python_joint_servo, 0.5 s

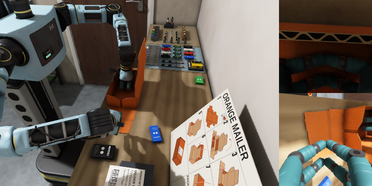R joints 49 69 -52 99 114 -78 -64, 449 -239 74, -4 64 -77, 10 77 63, 0, tips 18 -5 131, 19 7 132, -19 4 131, -19 -8 131. L joints 89 27 -106 98 88 -74 -18, 436 66 -9, -3 0 -100, -1 100 0, 0, tips 19 5 106, 19 -5 106, -19 -4 105, -19 5 105. Torso joints 643. Base. Camera 613 -686 634, -11 74 -66, 99 14 0
right.servo_j([0.851, 1.196, -0.905, 1.724, 1.981, -1.354, -1.108])
right.gripper.move(0.000)
right.move_thumb(0.018, -0.005, 0.131)
right.move_index(0.019, 0.007, 0.132)
right.move_middle(-0.019, 0.004, 0.131)
right.move_ring(-0.019, -0.008, 0.131)
left.servo_j([1.545, 0.472, -1.848, 1.719, 1.531, -1.295, -0.308])
left.gripper.move(0.000)
left.move_thumb(0.019, 0.005, 0.106)
left.move_index(0.019, -0.005, 0.106)
left.move_middle(-0.019, -0.004, 0.105)
left.move_ring(-0.019, 0.005, 0.105)
torso.move(0.643)
base.move(0.000, 0.000, 0.000)

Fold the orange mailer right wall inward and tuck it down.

right.servo_j([0.817, 1.215, -0.909, 1.747, 1.924, -1.301, -1.221])
right.move_thumb(0.018, -0.002, 0.129)
right.move_index(0.019, 0.001, 0.129)
right.move_middle(-0.019, 0.000, 0.129)
right.move_ring(-0.019, -0.003, 0.129)
left.servo_j([1.529, 0.466, -1.856, 1.699, 1.530, -1.287, -0.319])
left.move_thumb(0.019, -0.006, 0.098)
left.move_index(0.019, 0.013, 0.091)
left.move_middle(-0.019, 0.013, 0.092)
left.move_ring(-0.019, -0.012, 0.092)
